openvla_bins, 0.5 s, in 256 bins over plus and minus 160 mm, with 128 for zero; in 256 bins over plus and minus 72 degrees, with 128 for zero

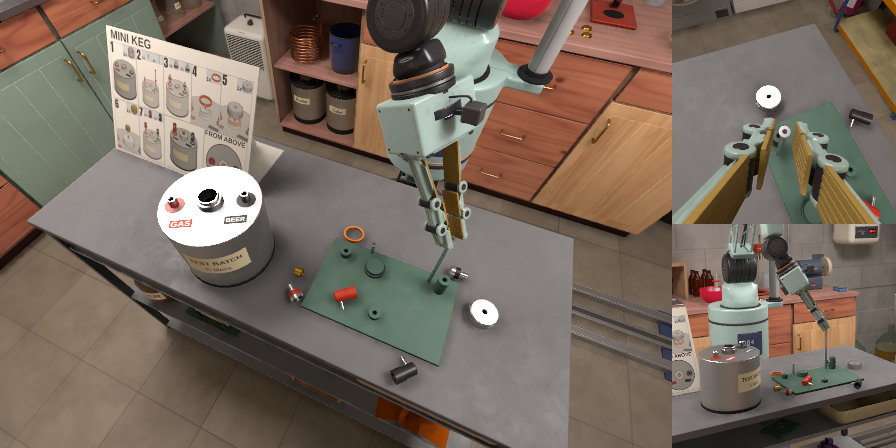R 197 11 577, 31 84 44, -81 48 -35, 23. Camera 671, 1 -57 -82

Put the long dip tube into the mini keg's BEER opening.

128 125 124 127 128 128 11
